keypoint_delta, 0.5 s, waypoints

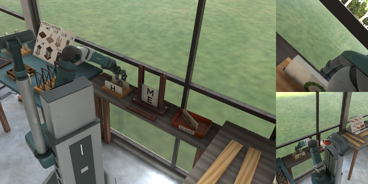R -93 1067 1569, 1 100 0, 60 -1 80, 25, tips 15 27 125, 21 67 125, 4 67 126. Base. Camera 1118, 2 59 80, 100 -3 0

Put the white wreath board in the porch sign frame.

R500500500510499513490499487t501511499i501495500m500492499 B500500500
